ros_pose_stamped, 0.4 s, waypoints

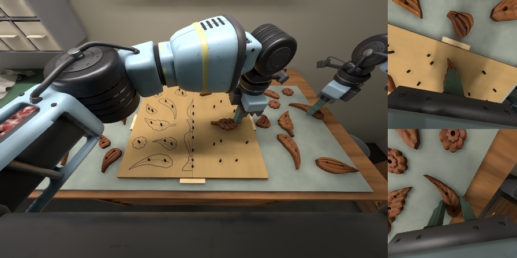R 558 -452 28, 1 0 -100, 58 -81 1, 36. L 490 -144 56, 1 0 -100, -100 -8 -1, 0. Base. Head 0 55. Camera 218 1 382, 58 0 -82, 0 -100 0
right_pose: {position: {x: 0.5584, y: -0.4523, z: 0.0282}, orientation: {x: 0.952, y: 0.306, z: 0.003, w: 0.002}}
right_gripper: {position: 0.0357}
left_pose: {position: {x: 0.4905, y: -0.1440, z: 0.0562}, orientation: {x: -0.735, y: 0.678, z: -0.007, w: 0.003}}
left_gripper: {position: 0.0000}
base: {forward: 0.0000, left: 0.0000, turn_left: 0.000}
head: {pan: 0.000, tilt: 0.960}

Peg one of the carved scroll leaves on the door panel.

right_pose: {position: {x: 0.5606, y: -0.4528, z: 0.0272}, orientation: {x: 0.952, y: 0.306, z: 0.003, w: 0.002}}
right_gripper: {position: 0.0261}
left_pose: {position: {x: 0.4902, y: -0.1427, z: 0.0724}, orientation: {x: -0.733, y: 0.680, z: 0.000, w: -0.001}}
left_gripper: {position: 0.0001}
base: {forward: 0.0000, left: 0.0002, turn_left: 0.000}
